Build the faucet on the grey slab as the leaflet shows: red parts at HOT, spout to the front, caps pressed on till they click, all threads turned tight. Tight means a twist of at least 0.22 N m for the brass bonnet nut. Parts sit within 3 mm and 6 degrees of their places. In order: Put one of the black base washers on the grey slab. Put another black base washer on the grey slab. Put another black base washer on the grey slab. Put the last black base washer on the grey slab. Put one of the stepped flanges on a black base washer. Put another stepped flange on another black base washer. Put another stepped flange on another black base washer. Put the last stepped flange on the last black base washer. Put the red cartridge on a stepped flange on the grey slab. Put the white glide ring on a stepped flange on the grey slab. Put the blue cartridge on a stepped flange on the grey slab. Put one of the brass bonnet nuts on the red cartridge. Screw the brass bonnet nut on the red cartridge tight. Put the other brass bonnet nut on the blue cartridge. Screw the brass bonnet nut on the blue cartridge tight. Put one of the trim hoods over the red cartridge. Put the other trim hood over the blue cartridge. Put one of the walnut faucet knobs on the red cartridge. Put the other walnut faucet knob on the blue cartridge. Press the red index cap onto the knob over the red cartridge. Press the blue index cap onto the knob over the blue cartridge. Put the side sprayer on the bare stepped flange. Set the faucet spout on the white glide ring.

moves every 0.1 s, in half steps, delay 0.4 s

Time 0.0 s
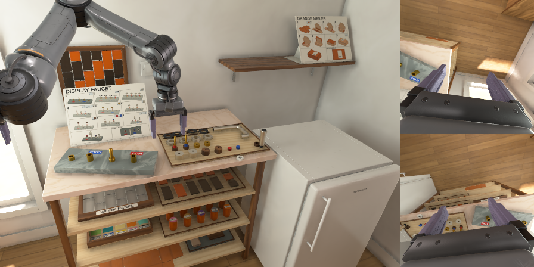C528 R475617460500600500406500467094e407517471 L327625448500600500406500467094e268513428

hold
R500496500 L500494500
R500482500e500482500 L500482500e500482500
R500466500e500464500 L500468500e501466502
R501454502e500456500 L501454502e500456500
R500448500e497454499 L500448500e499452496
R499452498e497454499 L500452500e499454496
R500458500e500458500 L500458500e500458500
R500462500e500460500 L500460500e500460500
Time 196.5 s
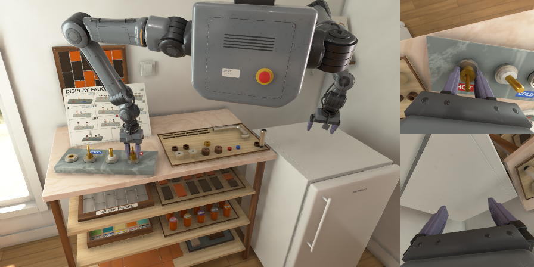C528 R648647536511589545403500524094e613521538 L429676514500600500400500508034e396539501

hold
L500500500
hold
hold
L500500500500510500500
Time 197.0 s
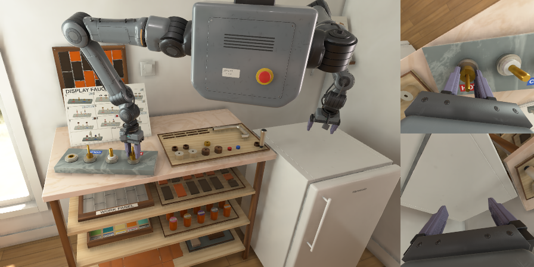C528 R648647536511588545403500524094e613521538 L429676514500600500405500531034e396539502

L500500500500518500500
L500500500500522500500
L500500500500522500500
L500500500500514500500
hold
hold
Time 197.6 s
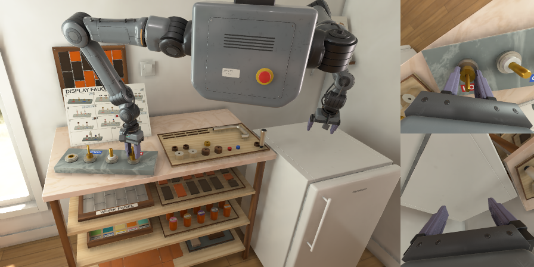C528 R648647536511589545403500524094e613521538 L429676513500600500407500537034e396539502

L500500500500510500500
L500500500500518500500
L500500500500520500500
L499500498500520500500
L500500500500514500500
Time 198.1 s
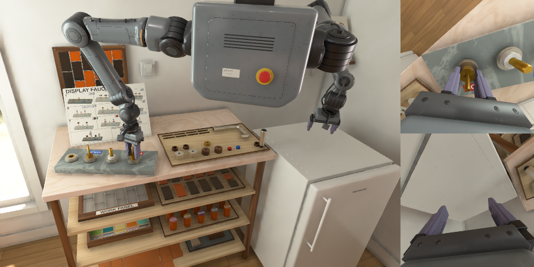C528 R648647536511589545403500524094e613521538 L429676514500600500411500546034e396539502

L500500500
L500500500500504500500
hold
L500500500500504500510
hold
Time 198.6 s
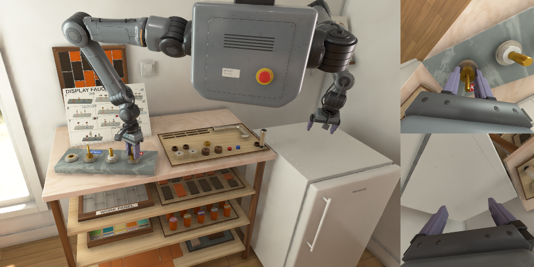C528 R648647536511589545403500524094e613521538 L429676513500600500419500558034e397538502

hold
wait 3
L500496500
L500474500
L501450502
L506428504500504500500e497452448
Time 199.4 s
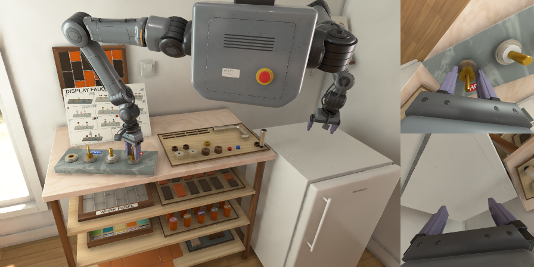C528 R648647536511589545403500524094e613521538 L429676513500600500419500559044e396538502

L518422511500506500500
L548450528500508500500
L577482548500512500500
L593500557500512500500
L595504554498512501500
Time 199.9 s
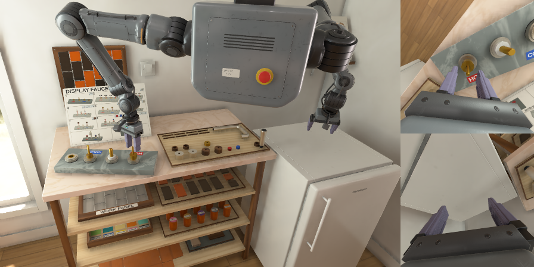C528 R648647536511588545403500524094e613521538 L430664514500600500421500561044e396531495

L593504555500512500500
L593504555500510500500
L592504553500510500500
L590504554500512500500
L590502554500512500500
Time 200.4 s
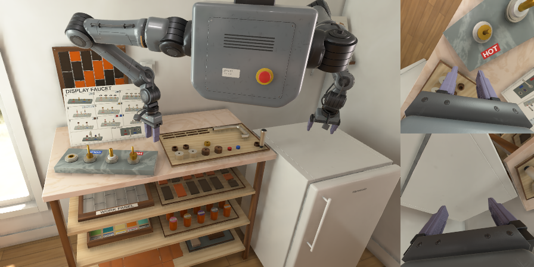C528 R648647536511589545403500524094e613521538 L453660527500600500428500569044e397540505

L593502555500512500500e571550590
L593504555500512500500e578542585
L590504554500512500500e581534576
L591506551500510500500
L590512552500510500500
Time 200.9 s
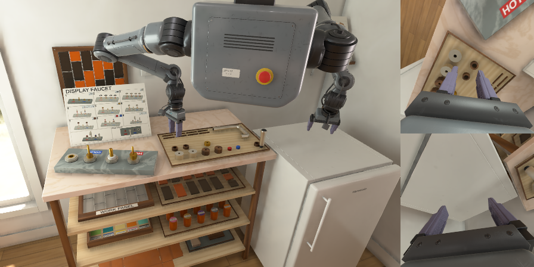C528 R648647536511588545403500524094e613521538 L478661542500600500436500577044e410559529

L587524551500512500500
L579538547500512500500
L563556536500510500500
L542568524500508500500
L521560512
